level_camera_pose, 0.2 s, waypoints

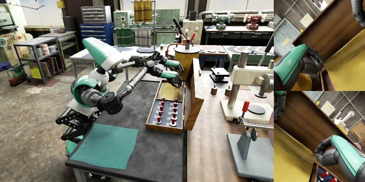R 238 500 977, 44 89 -12, 88 -45 -11, 0, tips 15 44 122, 23 56 125, 6 55 124, -10 43 56, -22 42 51. L 290 506 1163, 44 89 -12, -82 45 35, 0, tips 17 -44 122, 23 -57 125, 5 -54 123, -10 -43 56, -22 -41 51. Base. Camera 606, -2 47 88, 100 3 0
R560625494544589488588455489000t500500500i500500500m500500500r500500500l500500500 L573626541544589488418545535000t500500500i500500500m500500500r500500500l500500500 B500500500

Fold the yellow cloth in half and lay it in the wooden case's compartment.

R555626495543590489589456489000t502510496i498494498m499495498 L568628542543590488417544535000t500491497i499508497m500504498
